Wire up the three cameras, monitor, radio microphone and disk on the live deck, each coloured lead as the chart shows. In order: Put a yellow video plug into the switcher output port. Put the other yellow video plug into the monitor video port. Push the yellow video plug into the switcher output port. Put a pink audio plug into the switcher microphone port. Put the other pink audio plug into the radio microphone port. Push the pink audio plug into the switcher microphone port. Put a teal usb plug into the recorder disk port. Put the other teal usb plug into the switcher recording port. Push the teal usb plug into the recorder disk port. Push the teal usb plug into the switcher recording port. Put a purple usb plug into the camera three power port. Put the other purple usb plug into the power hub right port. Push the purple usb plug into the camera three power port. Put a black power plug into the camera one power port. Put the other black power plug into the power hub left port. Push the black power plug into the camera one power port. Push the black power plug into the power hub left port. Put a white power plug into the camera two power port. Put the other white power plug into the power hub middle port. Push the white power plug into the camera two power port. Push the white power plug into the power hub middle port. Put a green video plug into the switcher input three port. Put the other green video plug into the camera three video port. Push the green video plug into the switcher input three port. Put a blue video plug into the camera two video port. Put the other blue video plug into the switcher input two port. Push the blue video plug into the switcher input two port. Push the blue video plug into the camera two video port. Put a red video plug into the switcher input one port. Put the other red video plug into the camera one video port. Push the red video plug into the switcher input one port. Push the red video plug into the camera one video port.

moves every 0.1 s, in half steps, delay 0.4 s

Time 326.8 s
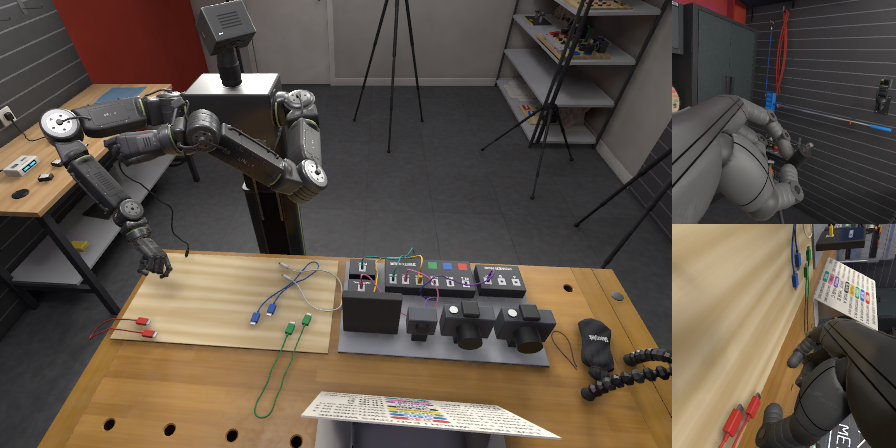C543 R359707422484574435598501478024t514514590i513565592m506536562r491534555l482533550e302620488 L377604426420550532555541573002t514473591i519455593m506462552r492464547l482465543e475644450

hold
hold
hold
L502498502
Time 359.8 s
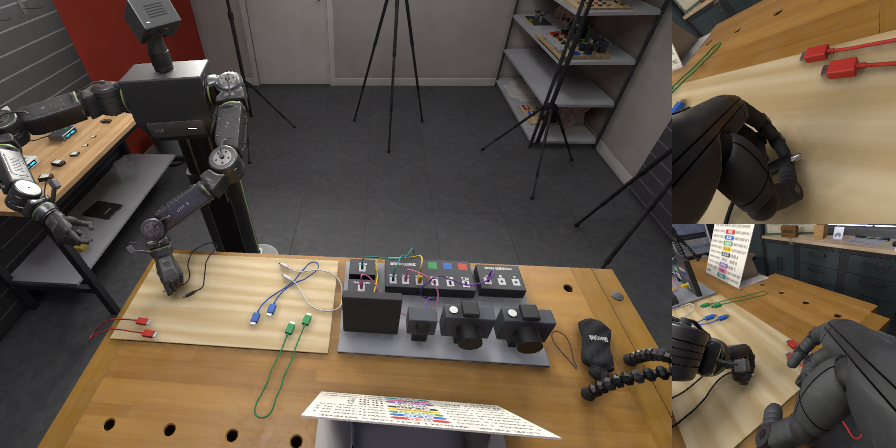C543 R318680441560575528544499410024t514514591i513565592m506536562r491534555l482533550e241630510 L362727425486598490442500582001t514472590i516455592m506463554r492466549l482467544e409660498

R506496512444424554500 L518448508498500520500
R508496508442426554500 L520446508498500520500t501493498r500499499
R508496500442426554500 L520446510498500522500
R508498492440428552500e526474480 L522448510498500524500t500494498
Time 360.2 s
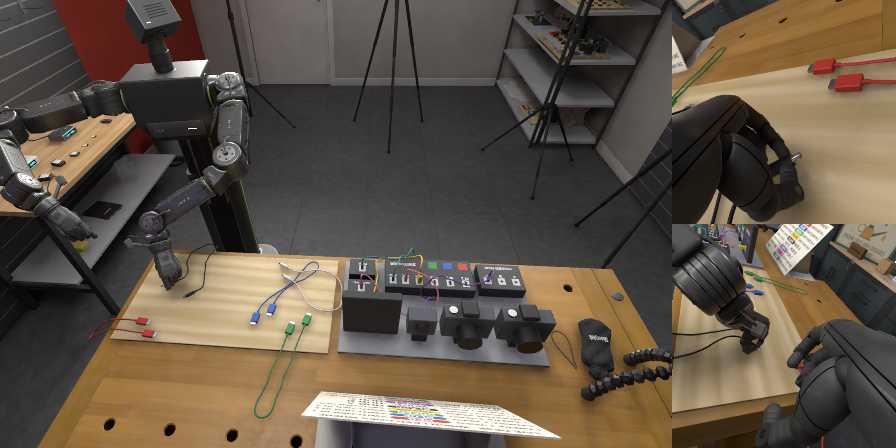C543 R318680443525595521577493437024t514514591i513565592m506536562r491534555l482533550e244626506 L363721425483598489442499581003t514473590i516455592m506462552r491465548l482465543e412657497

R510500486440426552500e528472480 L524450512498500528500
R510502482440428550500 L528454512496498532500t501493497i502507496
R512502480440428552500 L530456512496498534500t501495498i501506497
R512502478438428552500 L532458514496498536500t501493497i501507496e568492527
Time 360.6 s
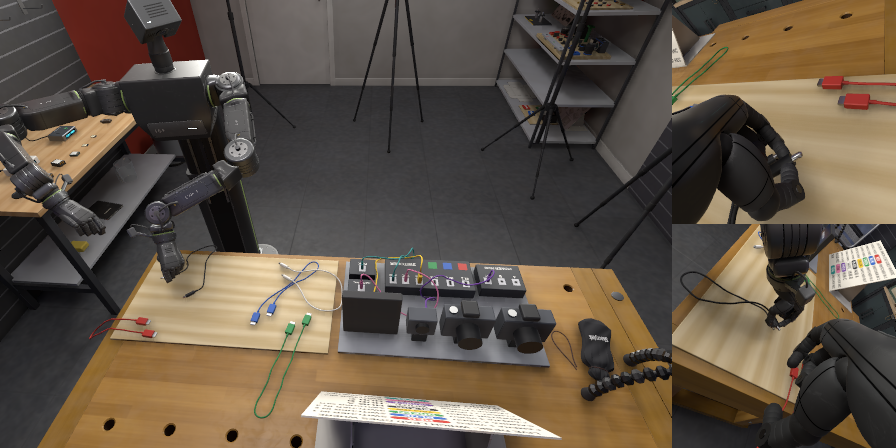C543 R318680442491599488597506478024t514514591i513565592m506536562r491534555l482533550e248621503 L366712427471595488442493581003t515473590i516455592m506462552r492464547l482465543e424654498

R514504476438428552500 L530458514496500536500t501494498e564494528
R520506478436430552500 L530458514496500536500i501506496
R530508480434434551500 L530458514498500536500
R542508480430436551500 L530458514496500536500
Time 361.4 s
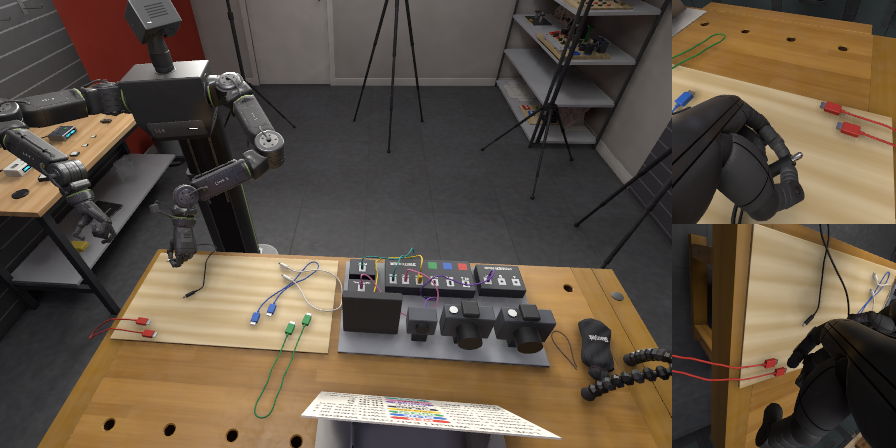C543 R322681433482558421577559525024t514514591i513565592m506536562r491534555l482533550e254616499 L373699430441579484447477581003t514473590i516455592m506462552r492464547l482465543e442653506

R572512487424444551500 L528460512496498536500i501506497
R576512495422446551500 L528460512496500536500
R582514509418450551500 L526460514496500536500
R592514525414454547500 L526460514496500534500e534492532
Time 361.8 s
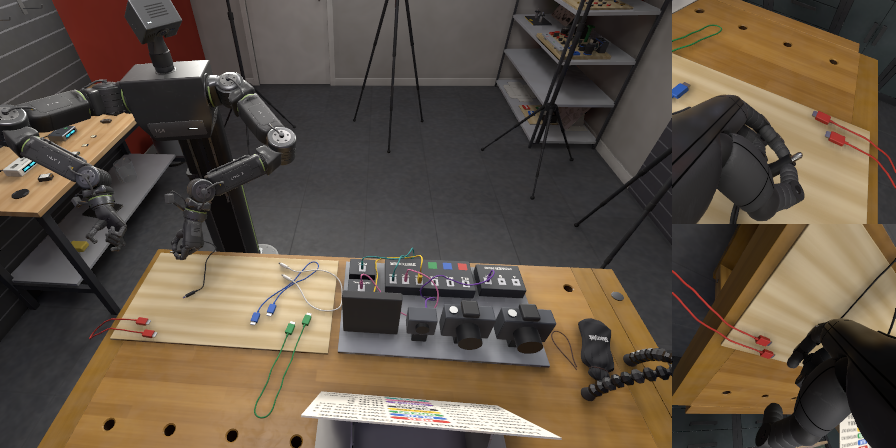C543 R332682429501519402549586517024t514514591i513565592m506536562r491534555l482533550e260619495 L377692432427566481451469582003t514473590i516455592m506462552r492464547l482465543e451653512

R598516539412458545500 L526460514496500534500t501495498
R602514547410460543500e568586483 L524462512498500532500
R604514551410460543500e566592491 L522466512498500530500
R608510551410460543500e564588496 L518470510498498526500
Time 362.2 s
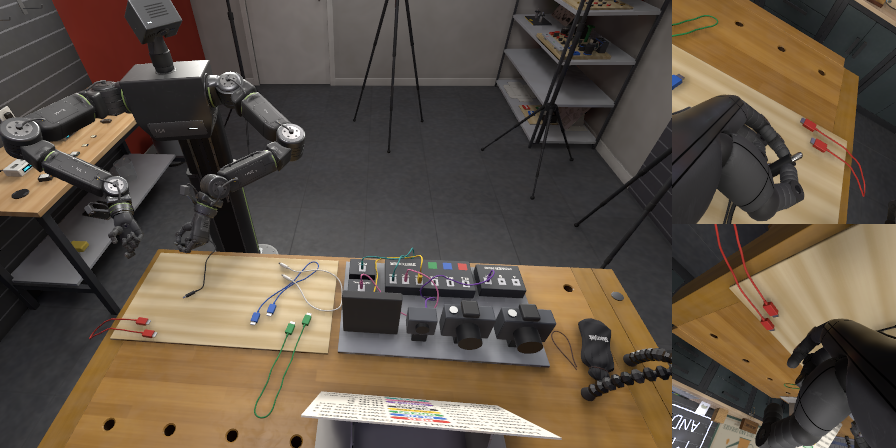C543 R345682428530482406521597488024t514514591i513565592m506536562r491534555l482533550e267627490 L381685433416550479457462582003t514473590i516455592m506462552r492464547l482465543e457653518

R610506547412460545500e562576500 L516474510498498524500
R608496537424464539500e566552499 L512476508498500522500
R600482519444474530500 L512478508498500518500
R578476505466482518500 L508482506498500514500
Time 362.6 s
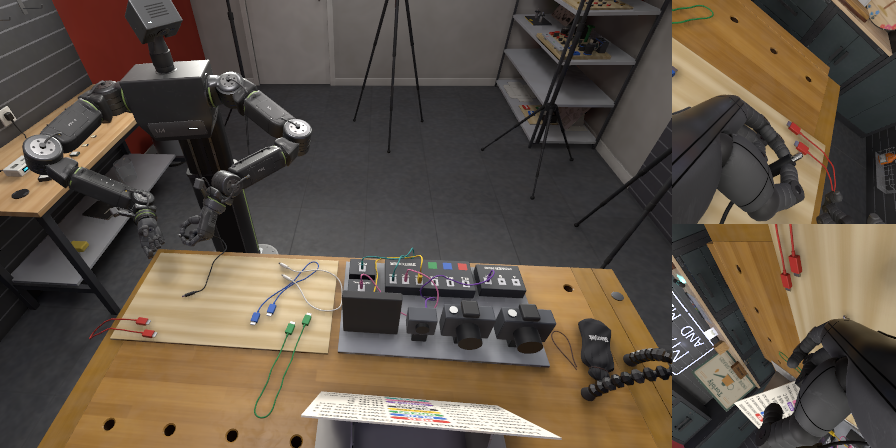C543 R364684436560450438506581441024t514514591i513565592m506536562r491534555l482533550e280643487 L385678435408533478465456583003t514473590i516455592m506462552r492464547l482465543e463652524

R546480498484492510500
R520488498
hold
L496498504
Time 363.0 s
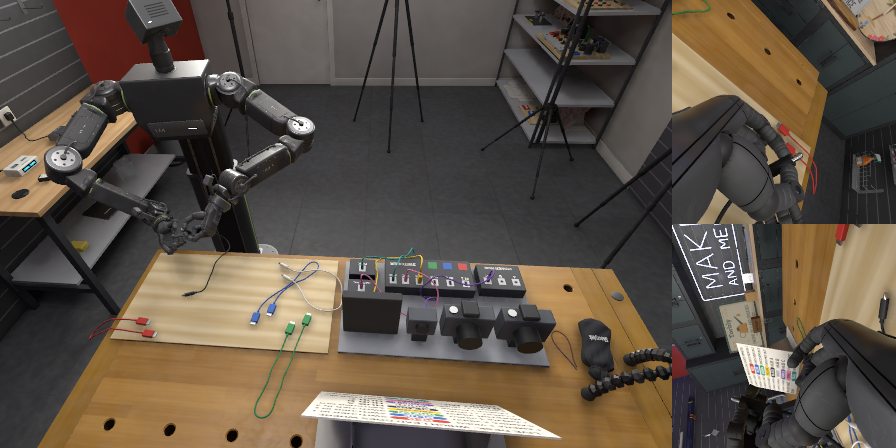C543 R380682441577446466505558419024t514514591i513565592m506536562r491534555l482533550e288649487 L387675436405523478469454583003t514473590i516455592m506462552r492464547l482465543e464652526

hold
hold
hold
R496498502 L496500504
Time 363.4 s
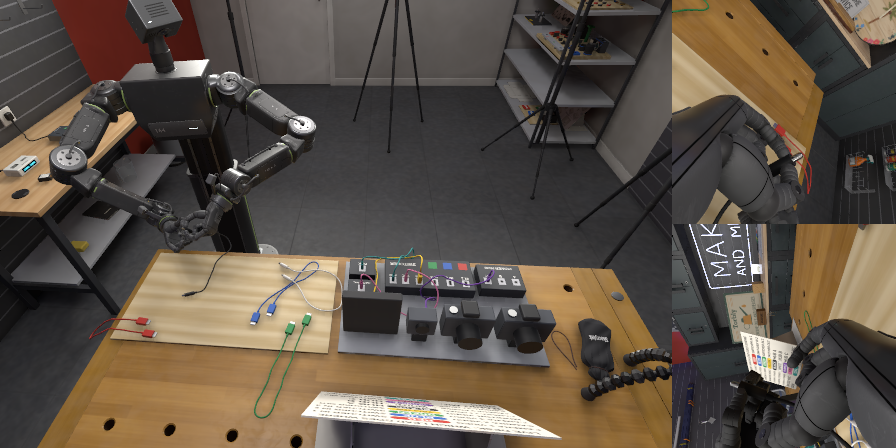C543 R384681441579446471505554416024t514514591i513565592m506536562r491534555l482533550e292649486 L387674436405521477470453583003t514473590i516455592m506462552r492464547l482465543e465652527

R494498502 L494500504
hold
hold
hold
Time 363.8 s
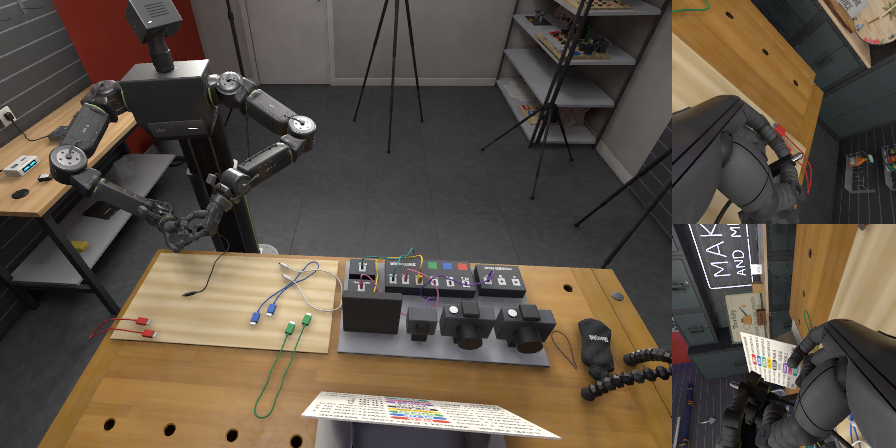C543 R384681441579447470505554416024t514514591i513565592m506536562r491534555l482533550e292649486 L387674436405521477470453583003t514473590i516455592m506462552r492464547l482465543e465651527

hold
R508494498492500500500t500505500i500495500
R518486494488502498500e518518502
R528480492484502498500i500495500e520530506
R532476490486502498500i500495500e520534508
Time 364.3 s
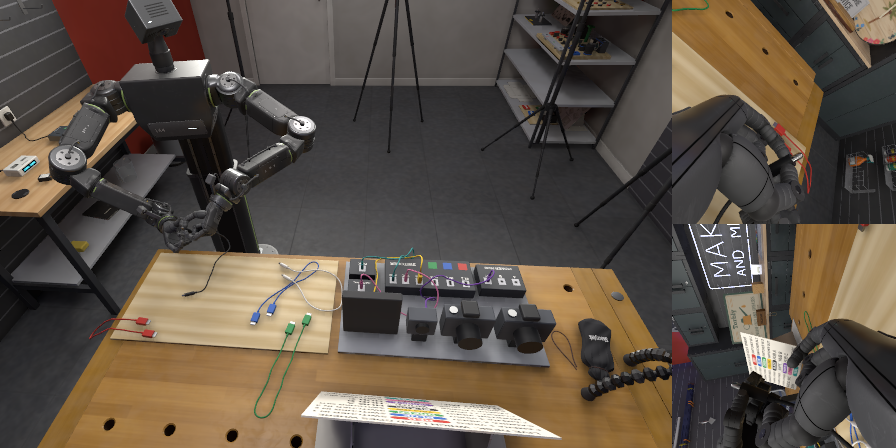C543 R384681441579447470505554416024t514514591i513565592m506536562r491534555l482533550e292648486 L387674436405521477470453583003t514473590i516455592m506462552r492464547l482465543e465652527

R530476490490502498500i500495500e518528508
R524480492t501502500i501495500e516520506
R514486496t501503500i501495500
Rt501504500i501495500
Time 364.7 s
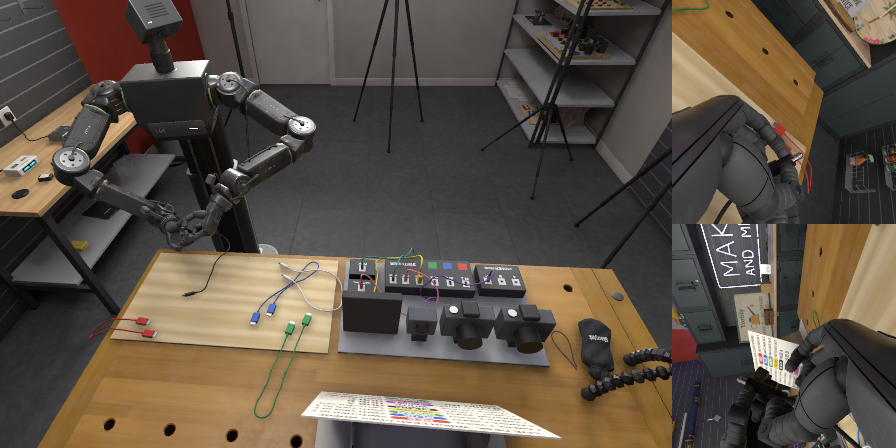C543 R388678440579444474505548413016t514519591i514559592m506536562r491534555l482533550e294652487 L387674436405521477470453583003t514473590i516455592m506462552r492464547l482465543e465652527

Rt500504500i500495500
Rt500504500i500495500
Rt500504500i500495500
R498498504498500500500i501495500
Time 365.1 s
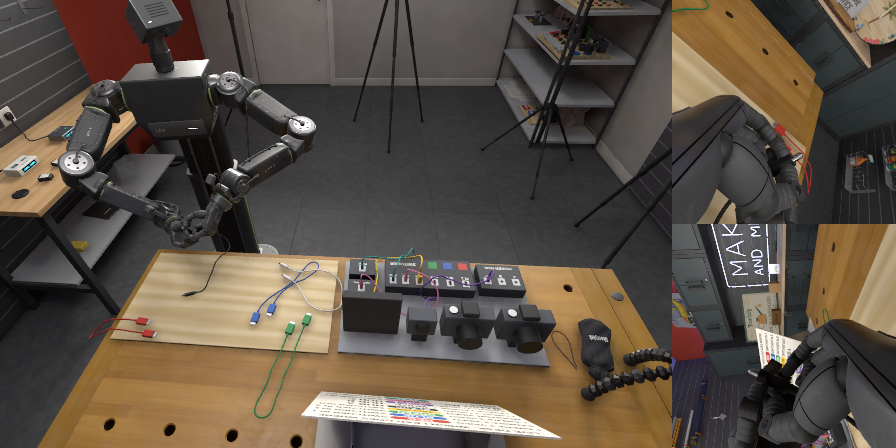C543 R391676438578443474505546411011t514521591i515553592m506536562r491534555l482533550e296654487 L387674436405521477470453583003t514473590i516455592m506462552r492464547l482465543e465652527

Rt500503500i500500499
Rt500503500
R498498502t500504500
Rt500500499i500499500
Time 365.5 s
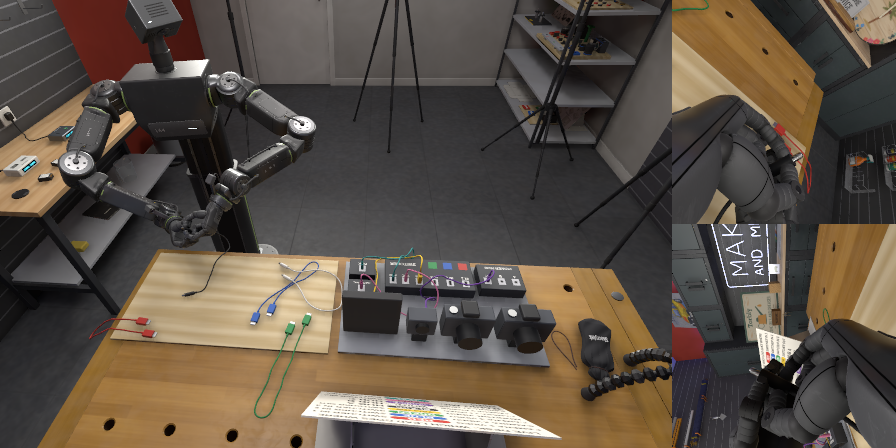C543 R391676438578443474505546412004t515526591i515548592m506536562r491534555l482533550e296654487 L387674436405521477470453583003t514473590i516455592m506462552r492464547l482465543e465652527

Rt500503498i501494498m500500499r500500499
Rt501508495i502490495m500500497r500500497l500500498
Rt501511494i502489493l501500498
Ri502490494m500500497l501500498
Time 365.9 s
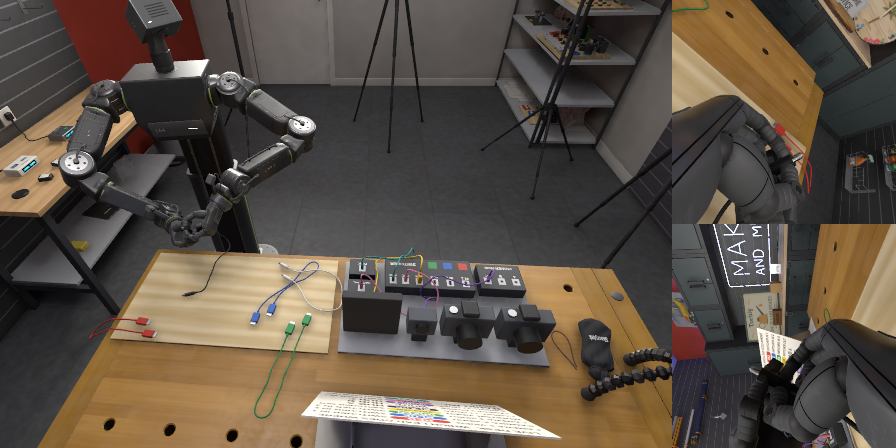C543 R391676438578443475505546411002t515528591i515549592m506536562r491534555l482533550e296654487 L387674436405521477470453583003t514473590i516455592m506462552r492464547l482465543e465652527

Rt501511495i501489493m500500497r500500498l501501498 Lt502493498i501505497
Ri499488492r500500498l500500498 Lt502492497i501506496
Rm500500497r500500498l500500498 Lt502493497i501505497
Ri502488493r500500498l500500498
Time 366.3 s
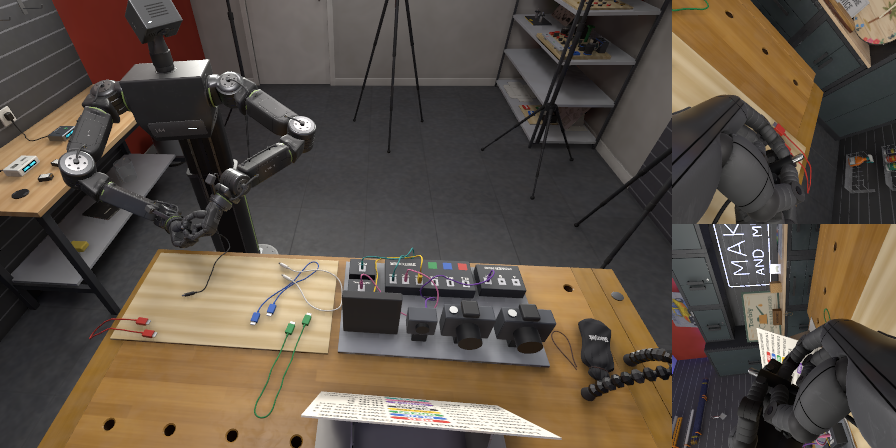C543 R391676438578443475505546411000t515529590i518548592m506536559r491534553l482533548e296654487 L387674436405521477470454583003t514474591i516456592m506462552r492464547l482465543e465652527

Lt501496498i500503498
Rm500500498r500501498l500501498 Lt500499500i500501500
Lt500501500i500499500
Lt500502500i500499500
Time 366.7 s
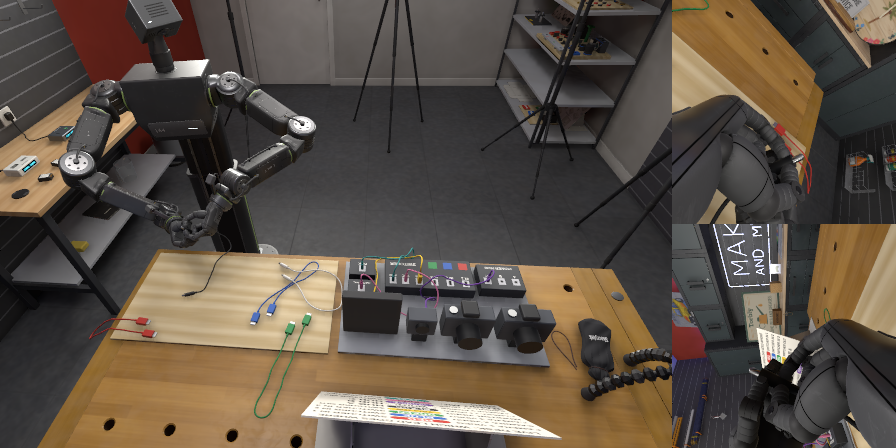C543 R391676438578443475505546411000t514530590i516547592m506536556r492533551l482533545e296654487 L387674436405521477470453583003t514474591i516455592m506462552r492464547l482465543e465652527

Rm500501499r500501499l500501499 Lt500502499i500498499
Lt500503500i500498500
Lt500507500i499490500m500501503r500500501l500501502
Lt499506500i498489500m500502506r500501503
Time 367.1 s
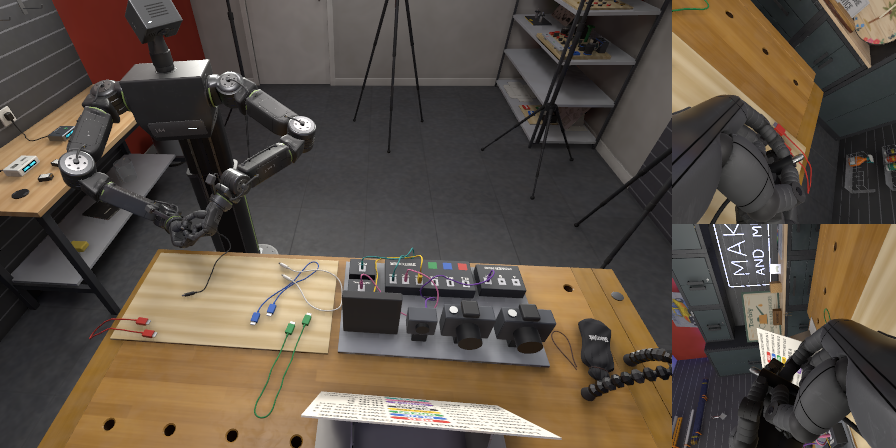C543 R391676438578443475505546411000t514530590i515547592m506536554r492534548l482534543e296654487 L387674436405521477470453583005t514475591i515454592m506462552r492464547l482465543e465652527

Rt502511495r500501499 Lt500502500m500501507r500503504l500502505
Lt500498500m499501506r500501505l500500503
Li500499500m499500504l500500502
Lr500500503l500500501
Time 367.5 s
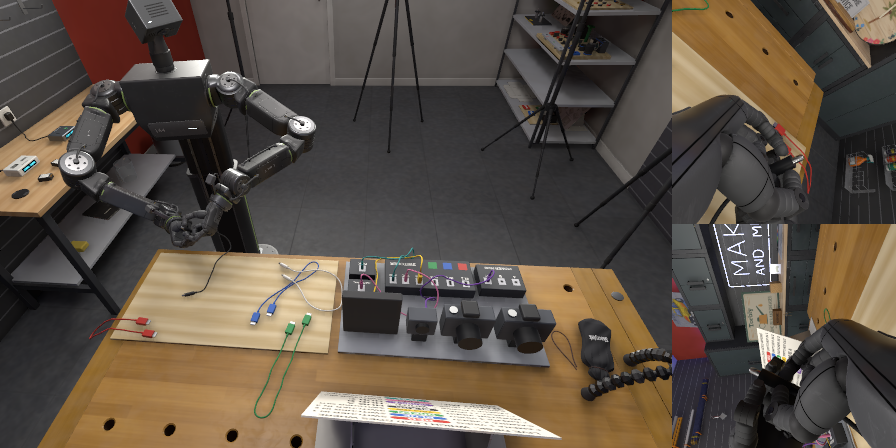C543 R391676438578443475505546411000t514529590i515547592m506537553r492535548l482535543e296654487 L387674436405521477470453583013t514480591i515448592m506463554r492464547l482466543e465652527

L500498504m500499502l500500501
L504498504r500500502l500500501
L510496506r500500502l501501502
L520494508l501501502
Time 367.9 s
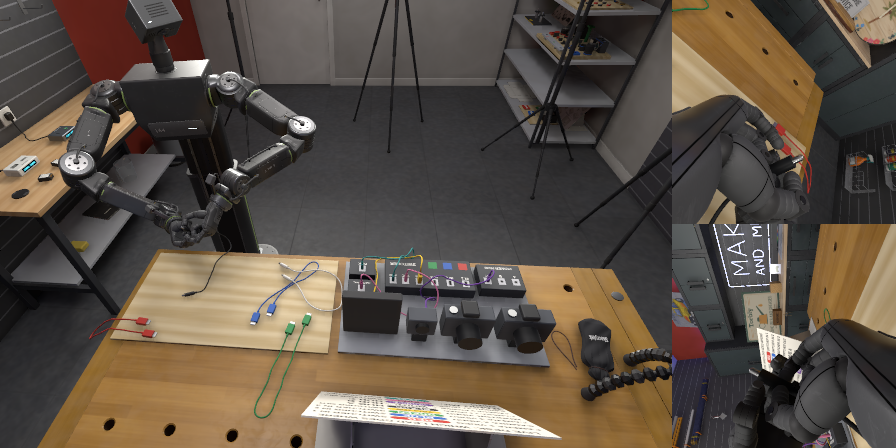C543 R391676438578443475505546411000t514529590i515547591m506537553r492536547l482535543e296654487 L387674436405521477470453583015t514480590i514442592m505464561r492466553l481467547e465652527

L530490510
L542488512
L550486514
L552486516
L544486514
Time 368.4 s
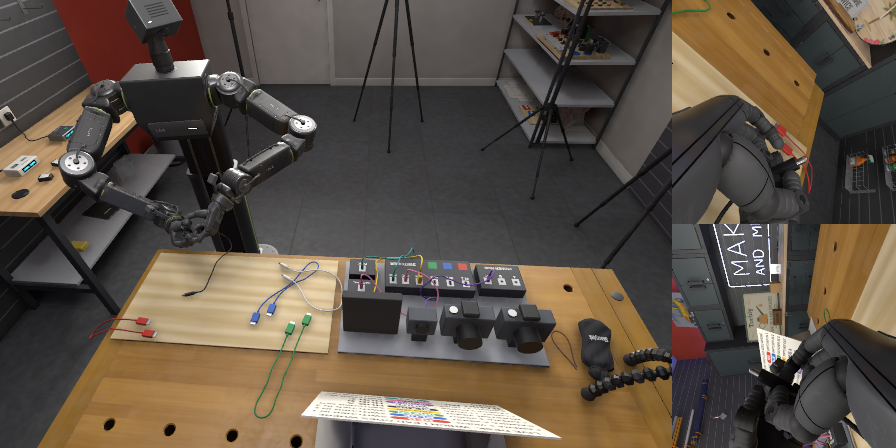C543 R391676438578443475505546411000t514529590i516546591m506537553r492536547l482535543e296654487 L389674437405521477470453583015t514479590i514442592m505463562r492466556l482467549e467651529

L528490510
L512494506
hold
hold
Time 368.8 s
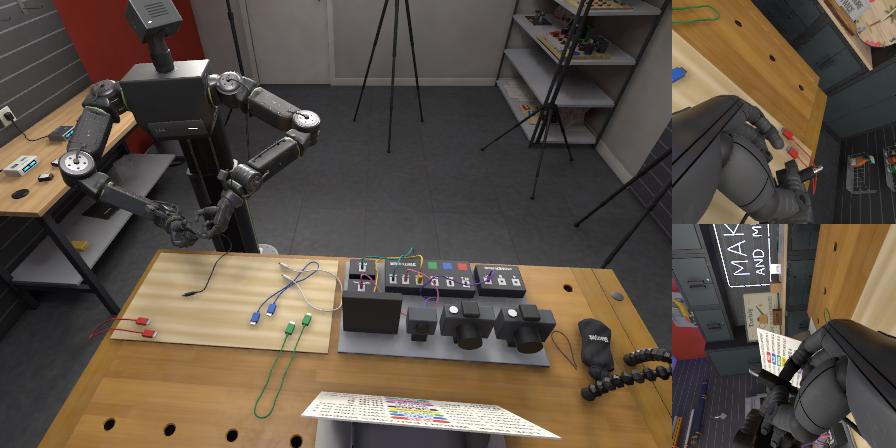C543 R391676438578443475505546411000t514529590i516546591m506537553r492536547l482535543e296654487 L397672439405521477470453583015t514479590i514442592m505463563r492466556l482467550e470648534

hold
R474500502506502500500 L490518496498504488500t500502500i500499500
R446504500514504502500 L480538490494506474500t499507500i499494499
R410508495524506502500 L468566482492512458500
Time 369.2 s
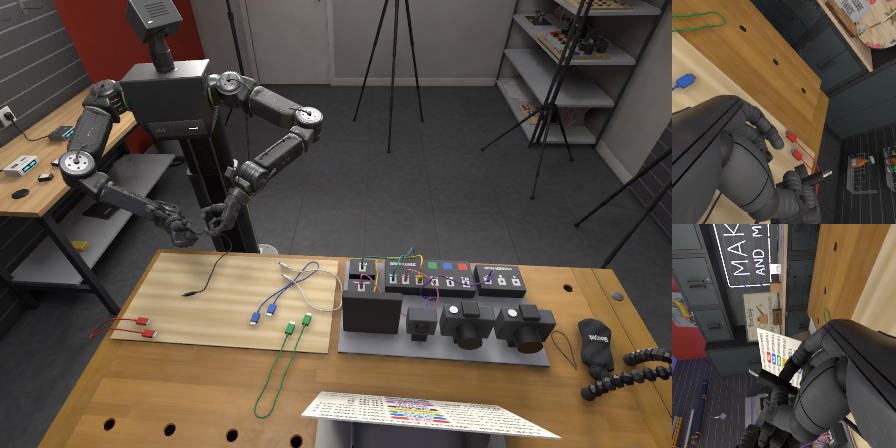C543 R391676438578443475505546411000t514529590i516546591m506537553r492536547l482535543e296654487 L400671439405521477470453583015t514479590i514442592m505463563r492466556l482467550e471647535

R384512491530506502500 L458586474490514444500i499495500
R368514491534506502500e388464515 L452602470491518434500e449520434
R358514491536506504500e384456523 L450610468489518428500e439522426
R356514491538508504500e386450529 L450614468489518426500
